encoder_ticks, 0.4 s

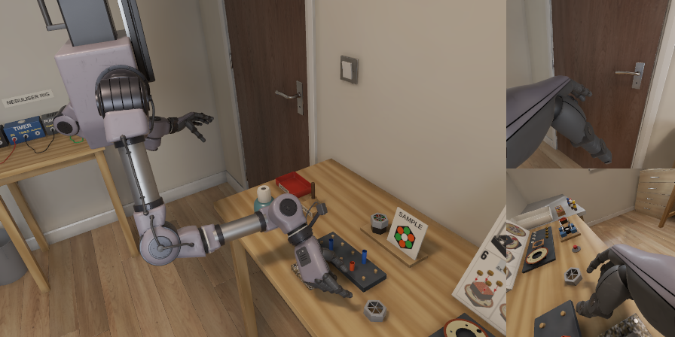R joints -6 23 97 -23 -79 144, 437 -537 62, 66 -22 -72, -47 -87 -17, 38, tips 15 10 124, 24 82 126, 5 44 74, -11 40 66, -27 37 59. L joints -57 21 129 -75 -34 142, 288 328 159, 75 -15 -65, -48 -79 -38, 96, tips 15 12 123, 26 -105 124, 5 -106 125, -16 -106 122, -40 -102 103. Torso joints 563. Base. Camera 106 -1078 753, 22 84 -50, 95 -30 -10
1983,2309,3154,1781,1154,3687,38,15,10,124,24,82,126,5,44,74,-11,40,66,-27,37,59,1402,2291,3521,1192,1657,3668,96,15,12,123,26,-105,124,5,-106,125,-16,-106,122,-40,-102,103,563,0,0,2048

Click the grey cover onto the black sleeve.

2056,2326,3011,1769,1182,3727,39,15,9,124,24,83,126,5,44,73,-11,40,65,-27,37,59,1402,2292,3521,1191,1656,3669,96,15,12,123,26,-105,124,5,-106,125,-16,-106,122,-40,-102,103,563,0,0,2048
